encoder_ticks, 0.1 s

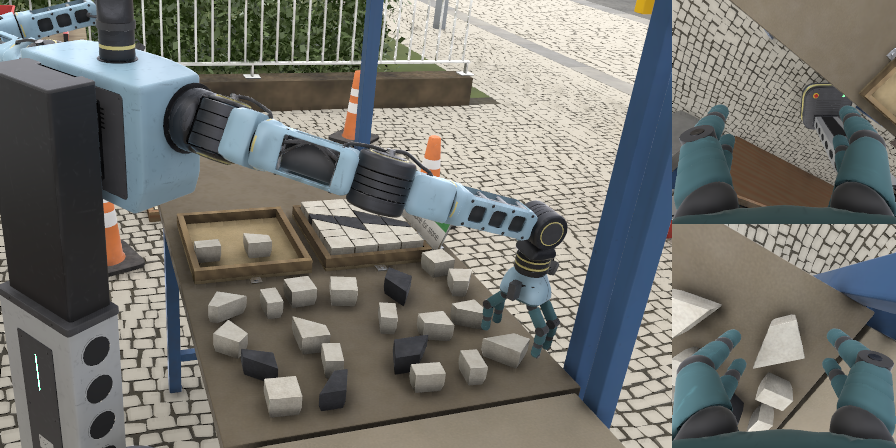R joints 63 78 -83 46 -80 73 -115, 378 -680 899, 0 1 -100, -14 -99 -1, 90, tips 19 -53 131, 19 53 131, -19 53 131, -19 -53 131. L joints 107 96 -93 121 -84 102 -63, 353 403 1090, 0 0 -100, 0 -100 0, 112, tips 19 66 131, 19 -66 131, -19 -66 131, -19 66 131. Torso joints 755. Base. Camera -761 -1058 1646, 74 52 -44, 60 -80 7
2767,2931,1108,2569,1138,2878,734,90,19,-53,131,19,53,131,-19,53,131,-19,-53,131,3262,3135,992,3429,1092,3213,1326,112,19,66,131,19,-66,131,-19,-66,131,-19,66,131,755,0,0,2048

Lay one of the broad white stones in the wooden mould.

2771,2929,1103,2574,1130,2873,746,90,19,-53,131,19,53,131,-19,54,131,-19,-53,131,3262,3134,991,3429,1092,3213,1326,112,19,66,131,19,-66,131,-19,-66,131,-19,66,131,755,0,0,2048
